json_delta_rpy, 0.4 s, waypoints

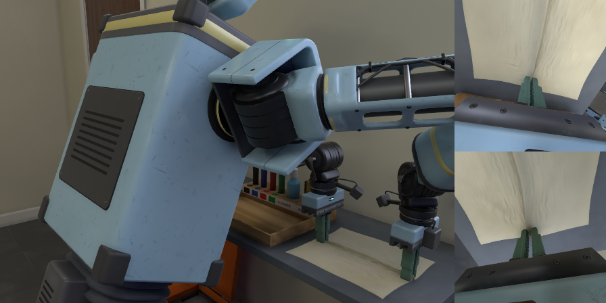R 368 -361 14, 0 3 -100, 100 0 0, 8. L 371 -138 14, 1 -4 -100, -100 1 -1, 3. Base. Camera -400 -686 452, 62 75 -23, 77 -64 0

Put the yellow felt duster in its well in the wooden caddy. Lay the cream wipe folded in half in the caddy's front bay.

{"right": {"position": {"x": 0.4, "y": -1.5, "z": 3.0}, "rotation": {"roll": 0.1, "pitch": 0.0, "yaw": 0.0}, "grip": 0.05}, "left": {"position": {"x": 0.4, "y": 0.8, "z": 3.0}, "rotation": {"roll": 0.4, "pitch": -0.3, "yaw": 0.0}, "grip": 0.05}, "base": {"forward": -0.1, "left": 0.1, "turn_left": 0.0}}
